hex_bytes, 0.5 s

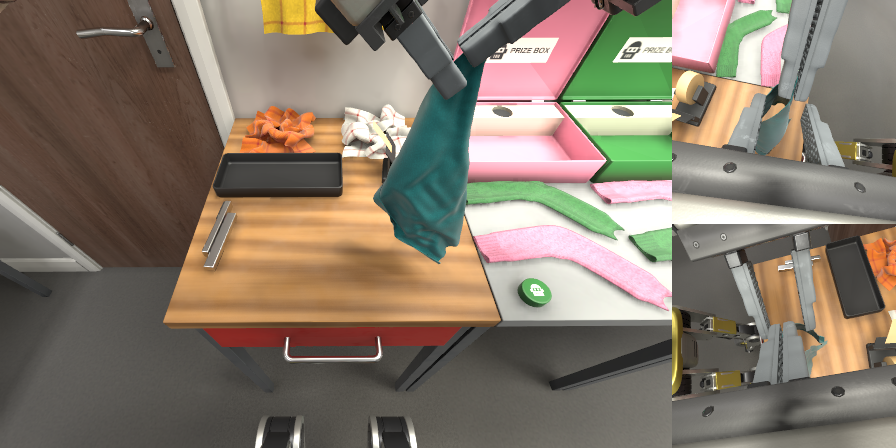R 118 102 270, -70 71 0, 0 0 100, 2. L 95 123 272, 71 71 0, 0 0 -100, 36. Base. Head 0 52. Camera 1249, 0 79 62, 100 0 0

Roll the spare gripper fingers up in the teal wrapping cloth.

800800800800800800FFF80A807841800800800ABA800800800800800
